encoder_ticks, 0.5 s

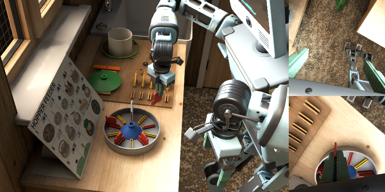R joints 130 43 -112 126 97 -75 44, 382 -174 150, -1 0 -100, -57 82 0, 3. L joints 17 126 26 110 131 -94 31, 359 376 398, 0 0 -100, 0 -100 0, 110. Torso joints 458. Base. Camera 633 862 1082, -13 -73 -67, -99 15 4
3528,2540,769,3478,3156,1193,2548,3,2238,3486,2339,3295,3539,974,2400,110,458,0,0,2048

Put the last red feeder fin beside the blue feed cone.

3460,2376,759,3333,3136,1253,2840,0,2240,3486,2340,3295,3541,973,2400,110,458,0,0,2048
